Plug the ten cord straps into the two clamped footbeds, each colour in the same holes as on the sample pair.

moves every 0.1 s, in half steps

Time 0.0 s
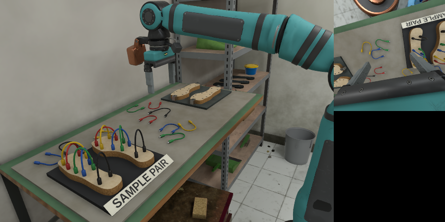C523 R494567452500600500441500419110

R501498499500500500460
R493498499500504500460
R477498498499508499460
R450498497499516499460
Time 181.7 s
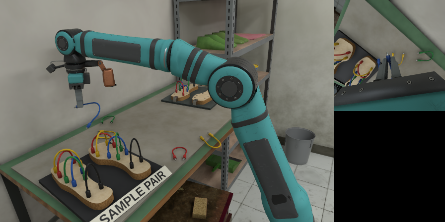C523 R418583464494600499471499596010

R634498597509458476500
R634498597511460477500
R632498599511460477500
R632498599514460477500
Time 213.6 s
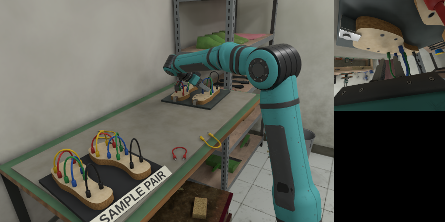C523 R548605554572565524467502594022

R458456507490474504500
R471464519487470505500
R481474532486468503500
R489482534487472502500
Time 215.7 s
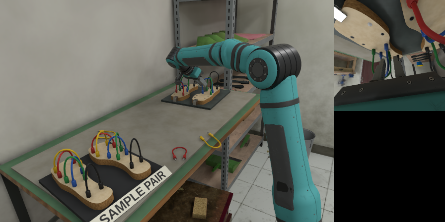C523 R546603565560573533443510581022

R527528512
R521522509
R514514505
hold
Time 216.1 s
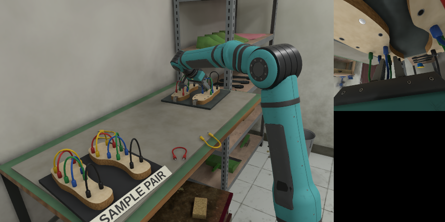C523 R550608567559574533443509581022

hold
hold
R501498499
hold
hold
R500496497
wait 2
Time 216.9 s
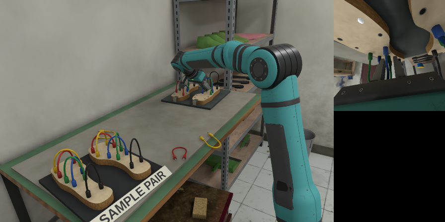C523 R551609567559574533443509581022

R500496497497500506500
R500496497493500510500
R500496497495500511500
R500496497495500509500
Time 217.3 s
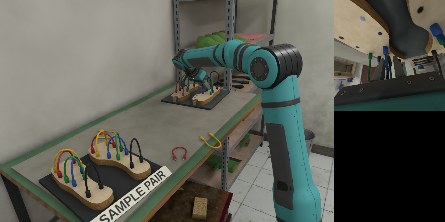C523 R551608567555578531442508581022

R500496497497500506500
hold
hold
hold
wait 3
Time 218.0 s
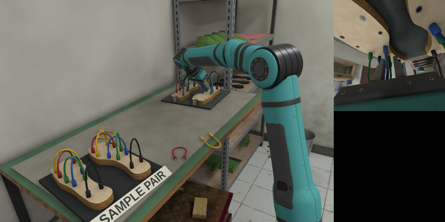C523 R551608567553579530442508581022

R500498497500500500478
hold
hold
hold
R500494497503500500500
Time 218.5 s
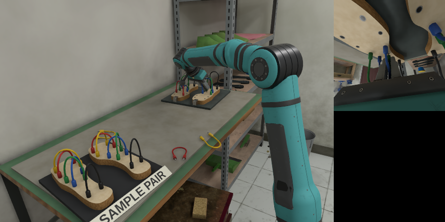C523 R551608567554579530442508581010

R500490497506500497500
R500486497514500494500
R500484497524500487500
R501486496527500484500
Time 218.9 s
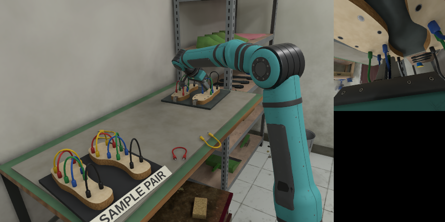C523 R551607567557573537442503582010

R500490497521500487500
R501494499513500493500
hold
hold
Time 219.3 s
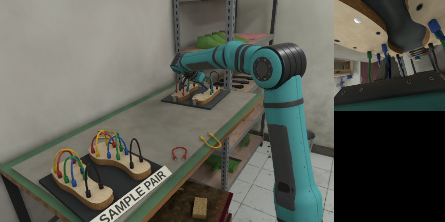C523 R551606567561567543443500582010

R501496496501500499500
hold
hold
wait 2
R500502497
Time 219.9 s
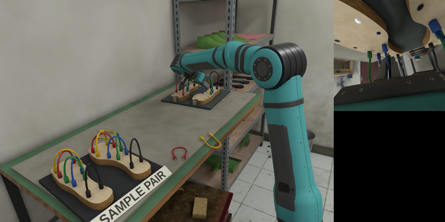C523 R551606567561567543443500582010

R500506497
R500510497
R501512496
R501514496
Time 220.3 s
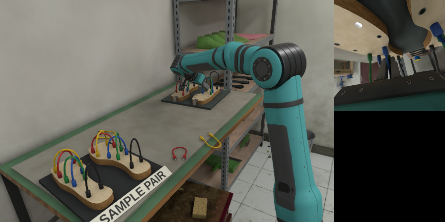C523 R551608567561567543443500582010

R503518497500500503500
R503524500496500504500
R506532503494500506500
R509528503
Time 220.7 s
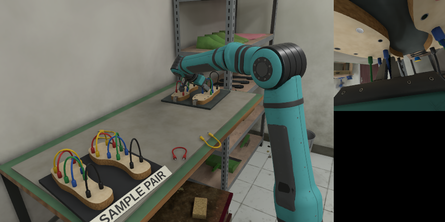C523 R551610567560568543442500582010

R509526503496500504500
hold
R506520500
R503512500499500499500
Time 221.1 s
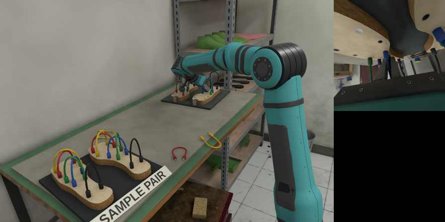C523 R551610567559568543442499582010

R501504499500500497500
R500502497
hold
hold
R501498499
R500496497
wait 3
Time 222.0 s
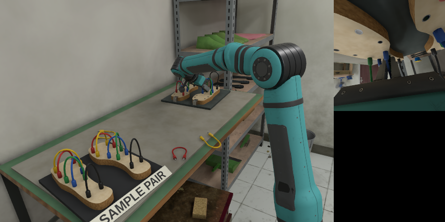C523 R551610567560568542442500582010

R500496497500500500512
hold
hold
hold
R497492494
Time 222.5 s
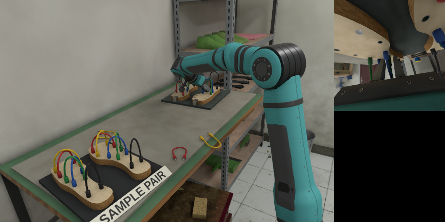C523 R551610567560568542442500582022

R490484490
R477470481
R464456471
R452446463501498501500
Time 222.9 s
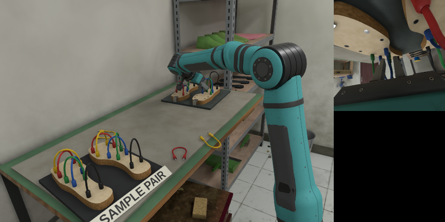C523 R546605564560568542442500582022

R441444457501494501500
R434458453497482503500
R425482454494466506500
R430504449489446509500
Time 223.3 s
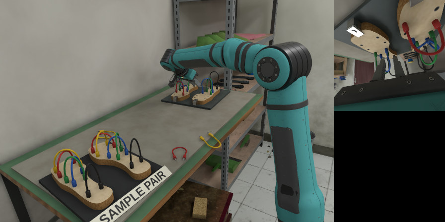C523 R534600557553570549432500573022

R441518443485428513500
R456520436481414515500
R470514427478408512500
R483508423478406509500
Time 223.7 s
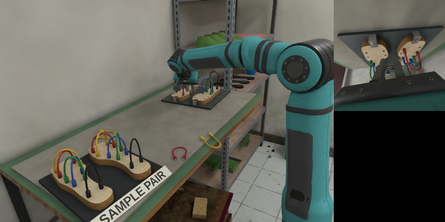C523 R526603546520579558405501531022

R490504421478408506500
R493502421477410503500
R494500420476410499500
R497500417476408496500
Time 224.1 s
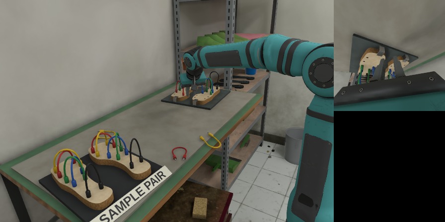C523 R525604532490587549403502477022

R498500412476406493500
R499500411479406491500
R501500409480404486500
R504500409480404483500
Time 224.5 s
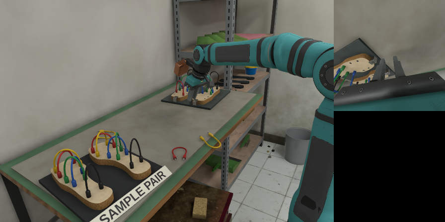C523 R524604517474593527431502428022

R506500409483404481500
R509500409485404478500
R511500411490404476500
R512498421492414479500
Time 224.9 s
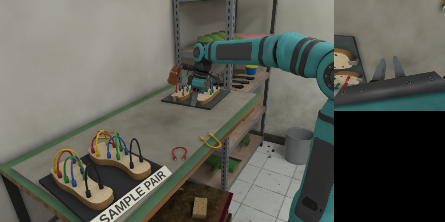C523 R525604502479598505482502402022

R509498447494442486500
hold
hold
hold
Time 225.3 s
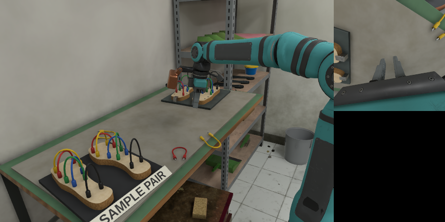C523 R526605497482598500500500400022

R503498497500500500500
R503498489500490497500
R506498464501462490500
R510498440504432482500
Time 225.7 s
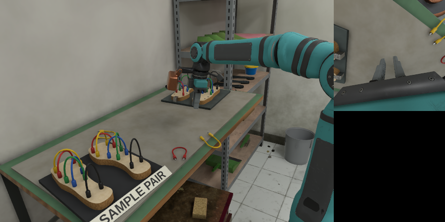C523 R526605494486599498513500401022

R512498426507412479500
R514498422509406479500
R512498423512406479500
R511496425515406481500
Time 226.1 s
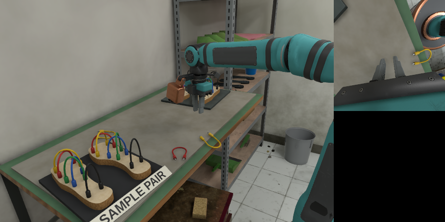C523 R528605481500600501565501424022

R510498426517406483500
R508496428519406485500
R505498428522406488500
R505498428524406492500
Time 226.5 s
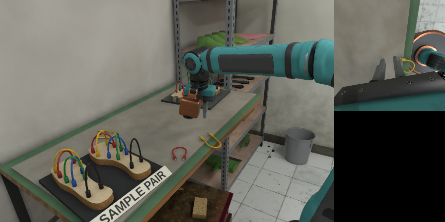C523 R529605468504599515596500472022

R503498428523406497500
R501502429523408499500
R499510435520416502500
R497518445518428504500
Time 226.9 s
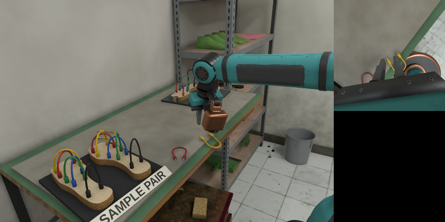C523 R529606456492596528597500526022

R498524459513446504500
R498522473507466504500
R500516486503482503500
hold
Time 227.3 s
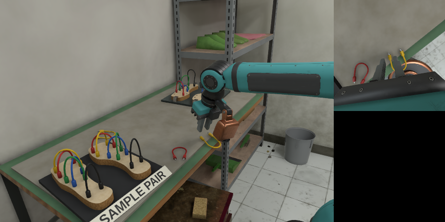C523 R528610452484594531589500545022

R500502497
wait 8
R501500501
hold
hold
